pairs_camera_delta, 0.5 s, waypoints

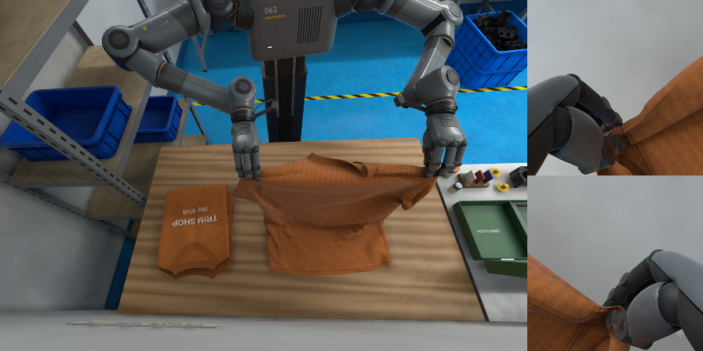R -25 -5 634, 10 90 42, -1 42 -91, 0, tips 17 46 120, 25 59 125, 6 59 125, -13 51 121. L 418 -15 598, 0 91 42, 11 -42 90, 0, tips 18 -46 120, 25 -60 126, 6 -59 125, -13 -51 121. Base. Camera 957, -8 -48 -87

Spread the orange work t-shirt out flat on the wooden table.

R: position x=+3 y=-12 z=+40 rotation rx=+1.5 ry=-0.1 rz=-0.1 thumb thumb_x=+6 thumb_y=+30 thumb_z=-17 index index_x=-2 index_y=-25 index_z=-12 middle middle_x=+0 middle_y=-13 middle_z=-7 ring ring_x=+0 ring_y=+0 ring_z=+0 | L: position x=+3 y=-13 z=+40 rotation rx=+1.6 ry=-0.1 rz=+0.0 thumb thumb_x=+4 thumb_y=-29 thumb_z=-17 index index_x=-2 index_y=+27 index_z=-12 middle middle_x=+0 middle_y=+14 middle_z=-7 ring ring_x=+0 ring_y=+0 ring_z=+0
